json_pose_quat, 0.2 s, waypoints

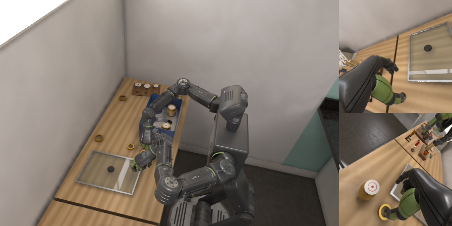R 452 -28 100, -1 0 -100, -17 99 0, 48, tips 15 4 124, 15 90 124, 6 44 74, -10 40 66, -22 39 59. L 432 191 209, 0 0 -100, -87 -50 0, 58, tips 15 -10 125, 24 -83 126, 6 -84 125, -10 -40 66, -21 -39 60. Base. Camera 223 968 1348, 9 -73 -68, -97 -21 9
{"right": {"position": [0.452, -0.028, 0.100], "rotation": [0.005, 0.086, -0.996, 0.001], "gripper": 0.048, "thumb": [0.015, 0.004, 0.124], "index": [0.015, 0.090, 0.124], "middle": [0.006, 0.044, 0.074], "ring": [-0.010, 0.040, 0.066], "little": [-0.022, 0.039, 0.059]}, "left": {"position": [0.432, 0.191, 0.209], "rotation": [0.000, 0.865, -0.501, -0.002], "gripper": 0.058, "thumb": [0.015, -0.010, 0.125], "index": [0.024, -0.083, 0.126], "middle": [0.006, -0.084, 0.125], "ring": [-0.010, -0.040, 0.066], "little": [-0.021, -0.039, 0.060]}, "base": [0.000, 0.000, 0.000]}

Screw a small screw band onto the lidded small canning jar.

{"right": {"position": [0.470, -0.041, 0.089], "rotation": [0.004, 0.226, -0.974, 0.002], "ring": [-0.010, 0.041, 0.066], "little": [-0.021, 0.039, 0.059]}, "left": {"position": [0.433, 0.191, 0.208], "rotation": [0.001, 0.865, -0.501, -0.001], "thumb": [0.015, -0.011, 0.125]}}
